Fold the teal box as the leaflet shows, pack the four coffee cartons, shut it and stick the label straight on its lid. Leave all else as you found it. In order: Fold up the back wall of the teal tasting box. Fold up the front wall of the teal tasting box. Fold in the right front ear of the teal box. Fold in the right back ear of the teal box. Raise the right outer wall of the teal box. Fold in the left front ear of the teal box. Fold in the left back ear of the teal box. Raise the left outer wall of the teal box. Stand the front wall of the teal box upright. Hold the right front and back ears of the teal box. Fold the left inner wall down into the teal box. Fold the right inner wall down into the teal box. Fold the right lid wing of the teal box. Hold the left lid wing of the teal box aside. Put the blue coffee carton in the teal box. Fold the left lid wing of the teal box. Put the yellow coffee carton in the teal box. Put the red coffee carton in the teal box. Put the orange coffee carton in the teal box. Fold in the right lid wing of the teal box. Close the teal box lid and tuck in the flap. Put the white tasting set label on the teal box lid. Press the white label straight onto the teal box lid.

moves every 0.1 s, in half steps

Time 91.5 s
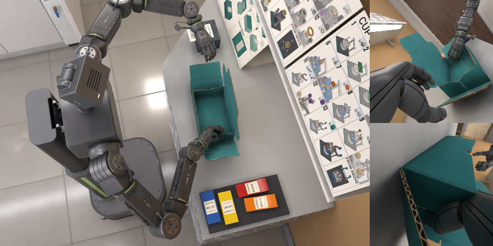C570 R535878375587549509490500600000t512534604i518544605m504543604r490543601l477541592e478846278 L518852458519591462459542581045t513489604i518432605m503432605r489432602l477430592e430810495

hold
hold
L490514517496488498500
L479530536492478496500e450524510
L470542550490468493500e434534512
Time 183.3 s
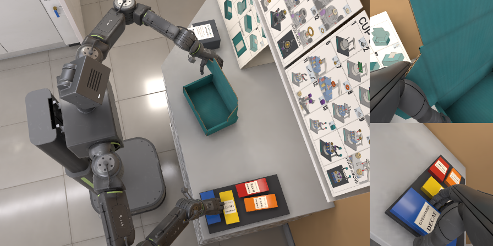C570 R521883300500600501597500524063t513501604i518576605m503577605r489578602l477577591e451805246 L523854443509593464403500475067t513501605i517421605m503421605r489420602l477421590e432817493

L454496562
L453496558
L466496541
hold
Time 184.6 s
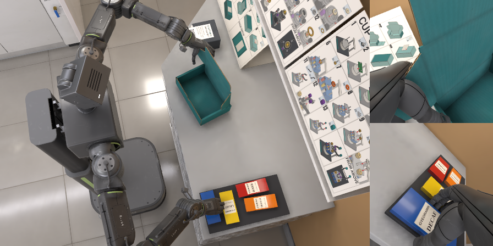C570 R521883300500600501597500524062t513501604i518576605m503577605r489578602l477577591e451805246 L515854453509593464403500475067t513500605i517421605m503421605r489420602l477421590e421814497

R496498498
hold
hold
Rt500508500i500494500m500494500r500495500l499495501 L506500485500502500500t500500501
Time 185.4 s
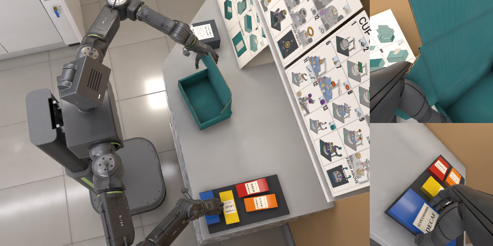C570 R521882300500600500597500524051t513507604i518571605m503572605r489570602l477569592e451805246 L520854447507593464402500480067t513501605i517421605m503421605r489420602l477421590e426815496

R498440504t501518499i500493500m500498500 L523500458500510500500
R499422518t500516499 L522500459499510498500t500499500
R500418537t500515498i500490499m500495499l500498500 L522500459499510498500
R501424559i500489499 L524502459502510499500
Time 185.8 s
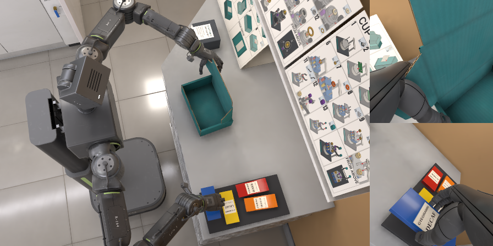C570 R521869304500600501597500524049t513510605i518571605m503571605r489571602l477568592e448804246 L524854439505593463401500486067t513500605i517421605m503421605r489420602l477421590e433817493

R504432569 L524504459502508499500
R502454553 L524504459500508500500
R499476528 L524502459500508500500
L523500458500510500500
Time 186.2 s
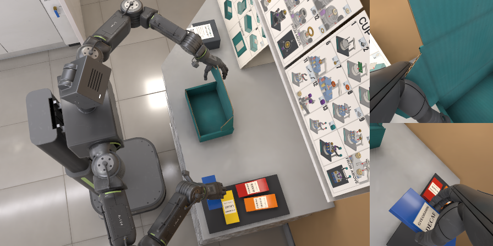C570 R522862312500600500597500524049t513509605i518570605m503571605r489571602l477567592e454804247 L529855432503593463400499492067t513500605i517421605m503421605r489420602l477421590e440819489

R496498501500500500500 L523500458499510498500
L523500458499510498500
L524502459499510498500
L524502459502508499500t499500500
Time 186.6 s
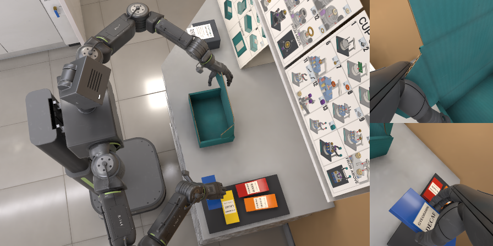C570 R522862312500600500597500524049t513509605i518570605m503571605r489571602l477567592e454804247 L533856425500593462400500498067t513500605i517421605m503421605r489420602l477421590e447820485

R498498501t499516498i500491500m500496500r501498500 L523502460502508499500e536496475
L518506467500506500500e529498478
L512510479500506500500
L504508489
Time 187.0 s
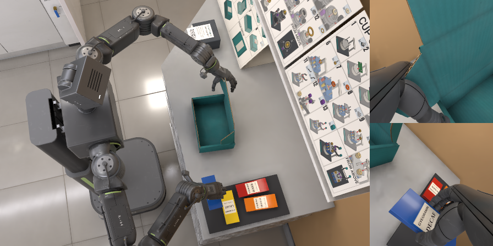C570 R522862312500600500597500524049t512509604i518571606m503571605r490571602l477567592e454803247 L537857419499593463400499502067t512500605i517421605m503421605r489420602l477421590e452820481

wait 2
Lt501500500
hold
R496498508
R484494542500504500500
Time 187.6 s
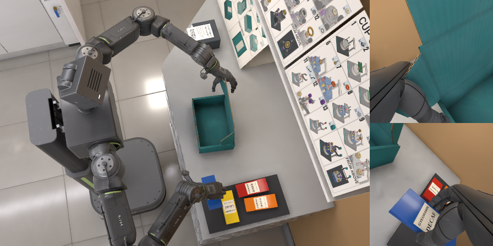C570 R522862312500600500597500524049t512509604i518571606m503571605r490571602l477567592e454803247 L537857419499593463400500502067t513501605i517421605m503421605r489420602l477421590e453820481

R473490580500508500500
R467488610500512500500e606488545 Le500500500
R467488622500512500500e628482564
R471488624499512498500e638478584 L498500501
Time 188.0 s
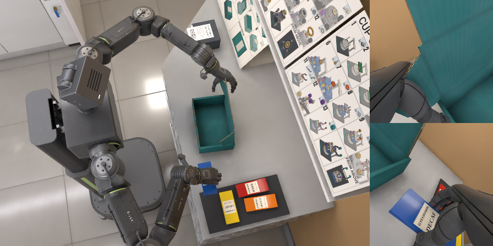C570 R517861329500600500598500518049t512509604i518571606m503571605r490571603l477567592e469802254 L537857419499593463400500502067t513501605i517421605m503421605r489420602l477421590e453820481

R472490626500510500500t501515498e638472604
R475492626e632456626
R477492627e618440641
R482494626e600428655
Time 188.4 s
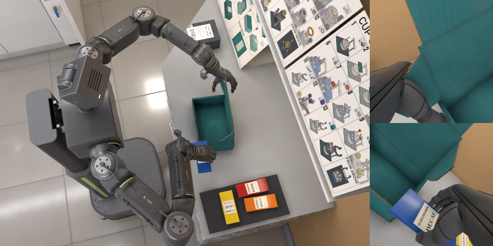C570 R513859351500600500599500513049t512509604i518571606m503571605r490571603l477567592e493795274 L537857419499593463400500502067t513501605i517421605m503421605r489420602l477421590e453820481

R489496626e579422666
R495498624e556424668
R505502621e538450654
R528514611e526484625
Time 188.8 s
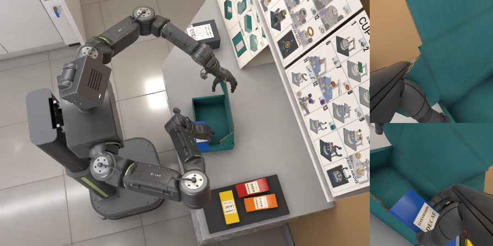C570 R513859372500600500599500513049t512509604i518571606m503571605r490571603l477567592e504783302 L537857419499593463400500502067t513501605i517421605m503421605r489420602l477421590e453820481

R553526598 Lt499500500
R565548577
R562568556
R545580534
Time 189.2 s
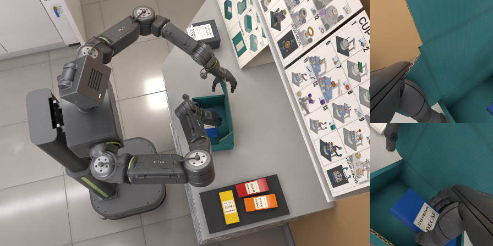C570 R522867388499600500599501513049t512509604i518571606m503571605r490571603l477567592e508787317 L537857419499593463400500502067t512501604i517421605m503421605r489420602l477421590e453820481

R528582517e509560528 Lt500499500
R512578503e506552521
R503570498
R499548496
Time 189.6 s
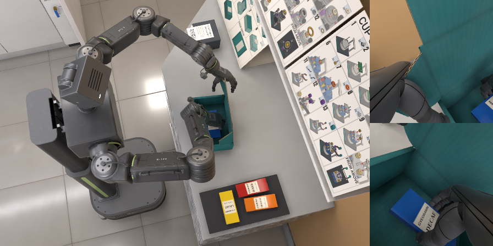C570 R526880390499600500599501513049t512509604i518571606m503571605r490571603l477567592e509797322 L537857419499593463400500502066t512500604i517421605m503421605r489420602l477421590e453820481

Lt501500500
hold
Rt502515498r499498500
hold
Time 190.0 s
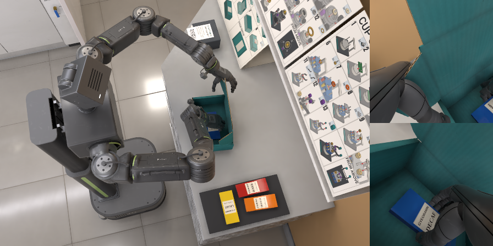C570 R526884390500600500599500513049t513509604i518571606m503571605r489571603l477567592e509799322 L537857419499593463400500502066t513500604i517421605m503421605r489420602l477421590e453820481

hold
R499500498499500498500 Lt500501500
Rt500508500i500495500m500498500r500499500
Rt499500500i500499500m500500501r501500500
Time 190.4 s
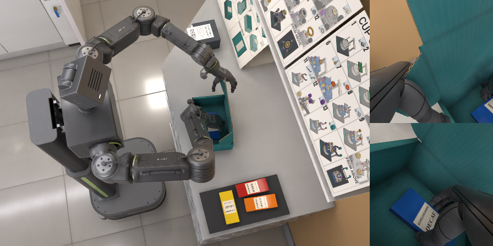C570 R526884390500600500599500513049t514509604i518571606m503571605r489571603l477567592e509799323 L537857419499593463400500502067t513501604i517421605m503421605r489420602l477421590e453820481

Rt500499500i500501500m500501500r500501500l500501500
Rt500499500i500502500m500502500r500502500l500502500
Rt500499500i500502500m500503499r500503500l500503500
Rt500498500i500503500m500503500r500504500l500503500
Rt500491500i500508500m500508500r500508500l500511498 Lt500499500
Rt499492500i500506500m500506500r500506500l500511498
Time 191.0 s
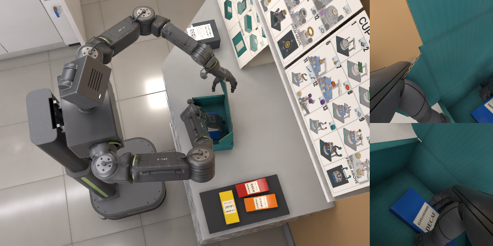C570 R526884390500600500599500513059t514504605i518576606m503577606r489577603l477573592e509799323 L537857419499593463400500502067t513501604i517421605m503421605r489420602l477421590e453820481

hold
Lt499500500
hold
Ri499500500
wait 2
R500498487
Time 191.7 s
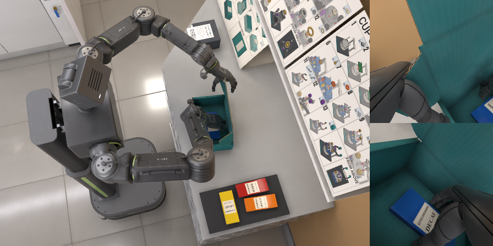C570 R526884390500600500599500513069t513498605i517580606m503580605r489580603l477579590e509799323 L537857419499593463400500502067t512501604i517421605m503421605r489420602l477421590e453820481

R502498466
R505498446
R507498435e497490442 Lt501500500
R505504444e496494455
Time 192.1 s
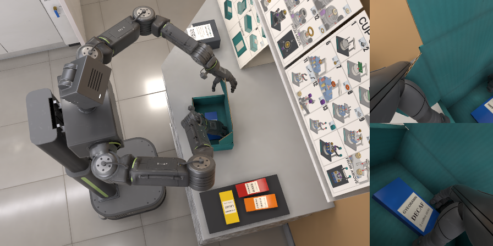C570 R527884381500600500599500513069t513498605i517580606m503580605r489580603l477579590e509798316 L537857419499593463400500502067t512501604i517421605m503421605r489420602l477421590e453820481

R504514462
R501516482
R498514491
Rm499500501
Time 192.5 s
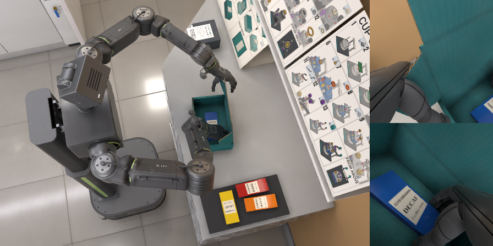C570 R528884378501600500599499514069t513498605i517580606m504580605r489580603l477579590e509798312 L536857419499593463400500502067t513501604i517421605m503421605r489420602l477421590e453820481

hold
Rm498499501
Lt500499500
Rt498500500 Lt500505500i500494500m500495500r500495500l500495498
Rm497499501 Lt500510499i500492500m500492500r500493500l500494497
Rt498501500 Lt500510498l499494497
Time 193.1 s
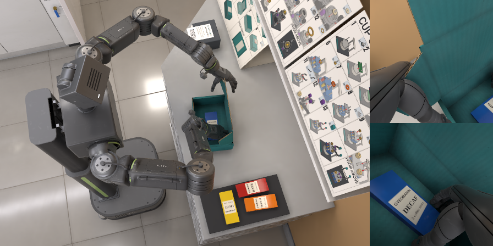C570 R528884378501600500599499514069t514498605i517580606m505580605r489580603l477579590e509798312 L537857419499593463400500502077t513506604i518415605m503416605r489416602l477418589e453820481

Lt500507498r500496500
Rt498501500
Rt497501500m497499502
L500496500t500499500l500498499
L501490502t500498500
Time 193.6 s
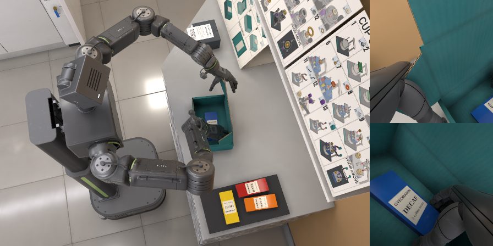C570 R528884378501600500599499514069t513498604i517580606m503580605r489580603l477580590e509798312 L536857419499593463400500502081t513512602i518413605m503413605r489412602l476415587e453820481

L502482506t500497500
L502478506t500497501
L502478506
Rt497501500 L504478505
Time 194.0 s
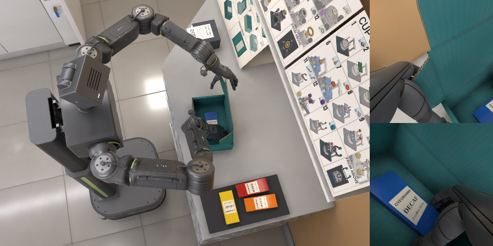C570 R528884378502600500599498514069t513498604i517580606m503580605r489580603l477580590e509798312 L537854421499593463400500502081t513509603i518413605m503413605r489412602l476414587e452819481

L504478505
L504478505
L502478506
Rm499499501 L502478506
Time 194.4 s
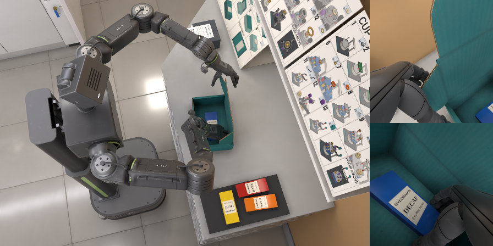C570 R528884378502600500599498514069t513498604i517580606m503580605r489580603l477580590e509798312 L537851422499593463400500502081t513508604i518413605m503413605r489412602l476414587e452817482

L502482503
Rt497502500 L503488500
hold
hold
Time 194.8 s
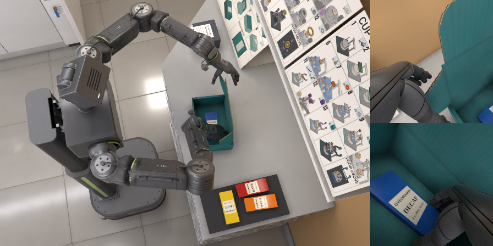C570 R528884378501600500599499514069t513498604i517580606m503580605r489580603l477580590e509798312 L538848423499593463400500502081t513508604i518413605m503413605r489412602l476414587e453816482

hold
hold
Rm499498501
L501500494
Rt496502500 L502500493
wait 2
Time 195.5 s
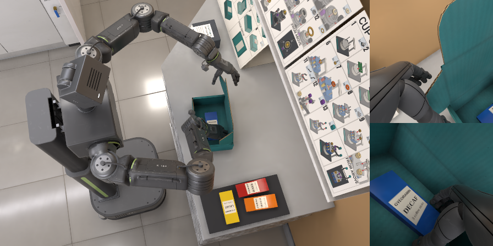C570 R528884378501600500599499514069t513498604i517580606m503580605r489580603l477580590e509798312 L538848423499593463400500502081t513508604i518413605m503413605r489412602l476414587e453816482

L500500497
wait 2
L501506524490500490500t500492501i500504500m500505500r500505500l500503502
L503512550481500482500t500486501i500509500m500510500r500511500l500508504
L502516573475498476500t500485501i500511500m500512500r500512500l500509504
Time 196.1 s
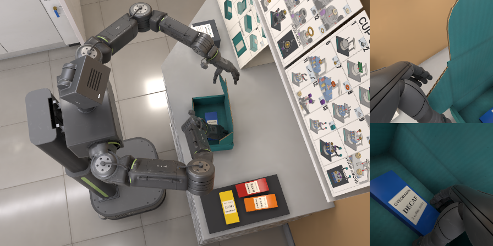C570 R528884378501600500599499514069t513498604i517580606m504580605r489580603l477580590e509798312 L538849425501592460400503502075t513504604i517417606m503416605r489415602l476415588e449818484

L499520573472500476500i500511500m500512500r500512500l501510503
L490528543472506476500i500505500m500505500r500505500l500505502
L476534508472514476500i500505500m500504500r500504500l500504501
Rt497503500 L464530485479514478500t500495500i500501500m501500500
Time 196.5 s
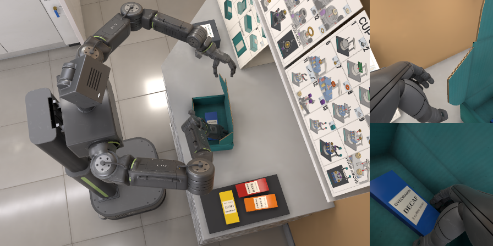C570 R528884378501600500599499514069t512498604i517580606m503580605r489580603l477580590e508798312 L538852435513583445402517503052t513492605i517428605m503428605r489428602l477425592e439824488

L457522480485510486500t500499500i500502500m500502500
L453512480492506493500t500497500i500502500
L453506480t500502500i500501500
Rt498503501 L452502479e469488516
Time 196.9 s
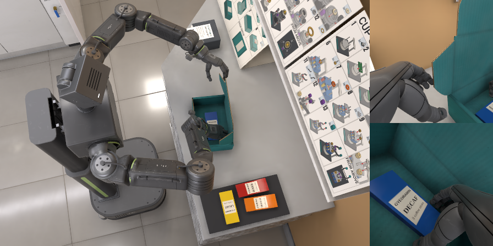C570 R528884378501600500599499514069t512499604i517580606m503580605r489580603l477580590e509798312 L529856432516576437404526507047t513489605i517431605m503430605r489429602l477428592e432827491

L455500476
Rm499497502 L457498470
Rt498503500 L462498466
Rt500503500m500498501 L472498473
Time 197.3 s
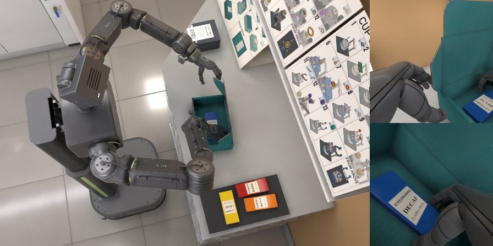C570 R528884378501600500599499514069t512499605i517580606m503580605r489580603l477580590e509798312 L522856428516576438404526507049t513491605i517429605m503430605r489429602l477428592e427825493

Rt501509501i500497500m500497500 Li501502500
Rt502515501i500493501m500496500
Rt502513501i500495500
Rt502511501i500497500m500497500 Li502502500
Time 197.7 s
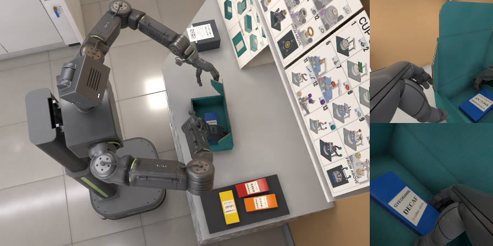C570 R528884378501600500599499514067t511499605i517578606m504579605r489580603l477580590e508798312 L520856426516576437404526507049t513491605i517429605m503430605r489429602l477428592e426825493

Rt502508501i500498500m500498501 L500500493
Rt502506500i500499500 L492502473500498500500i502503500
Rt502504500m500499500 L487502452500496500500
Rt502503500i501500500 L492502436
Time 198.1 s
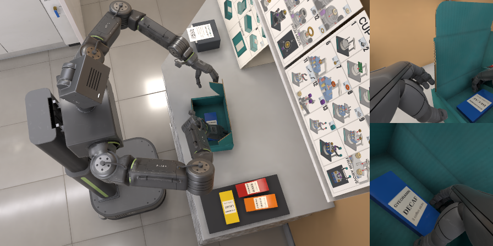C570 R528884378501600500599499514066t511499604i517578605m504580605r489580603l477580590e508798312 L519856423517576437403526506048t513491605i518431605m503430605r489429602l477428592e427827492

Ri500501500m500500501 L503500430
Rt502502501 L520500433i501500500
L531500437
Rt502501501 L543500448
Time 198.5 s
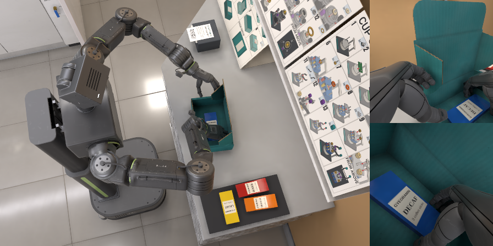C570 R528884378501600500599499514067t511499605i517578606m504580605r489580603l477580590e508798312 L521857412517576438403525505047t513491605i518433605m503430605r489429602l477428592e433833488

L553500458i500498500
Ri500501500 L560500470i500497500
L559500479i499498500
Rt501503500i500499500 L542500486m501498500
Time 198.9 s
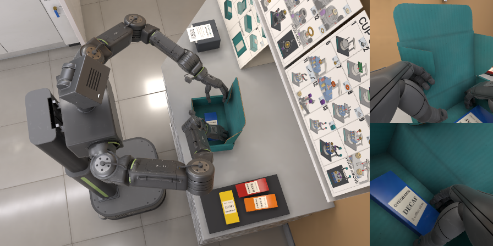C570 R528884378501600500599499513067t512499605i517579606m504579605r489580603l477580590e508798312 L531856407517576437403525505048t513491605i518430605m503432605r489430602l477428592e442835482

Rt501504500i500498500m500499500 L516500495i499500500m501497500
Rt501505500 L469500506r501499500e478496517
Rt501504500 L431496514502502499500e448490537
Rt501503500m500499501 L410482517510508497500m500497501
